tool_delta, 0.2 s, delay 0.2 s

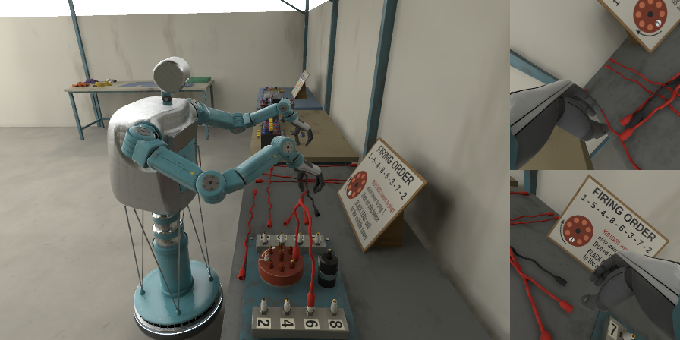R 197 547 1038, 1 99 14, 100 -1 1, 32, tips 15 23 125, 21 70 126, 4 70 126. L 249 549 1571, 1 100 2, -99 0 16, 27, tips 16 -26 124, 21 -68 126, 5 -68 126. Base. Camera 699, -1 41 91, 100 2 0

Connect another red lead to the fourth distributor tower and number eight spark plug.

R492504572501476503501t500500500i500500500m500500500 L481495572499477497499t500501500i500500499m500500500 B500500500
